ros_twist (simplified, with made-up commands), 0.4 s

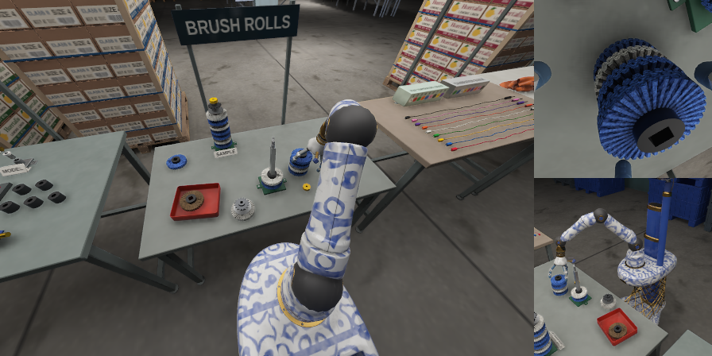R 568 -247 105, 27 15 -95, 84 45 31, 132, tips 0 -74 146, 64 37 146, -64 37 147. Base. Head -17 50. Camera 14 129 723, 61 -18 -77, -29 -96 0

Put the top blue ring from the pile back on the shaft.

twist: {linear: {x: -0.002, y: 0.000, z: -0.015}, angular: {x: 0.00, y: 0.00, z: -0.02}}
gripper: {position: 0.124}
thumb: {thumb_x: 0.000, thumb_y: 0.013, thumb_z: 0.000}
index: {index_x: -0.014, index_y: -0.009, index_z: 0.000}
middle: {middle_x: 0.013, middle_y: -0.007, middle_z: 0.001}
cmd_vel: {linear: {x: 0.000, y: 0.000}, angular: {z: 0.000}}
head: {pan: 0.00, tilt: 0.00}
